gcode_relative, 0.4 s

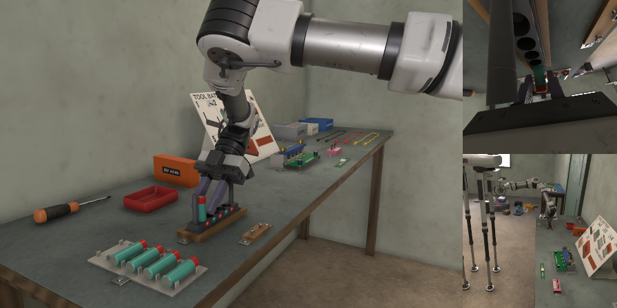R 741 -43 56, 1 71 -71, -100 0 -1, 30. Base. Camera 320 520 323, 52 -83 -22, -85 -53 -1

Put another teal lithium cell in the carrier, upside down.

G91 G1 X1.8 Y6.9 Z43.6 A-4.8 B0.2 C0.0 S29.7
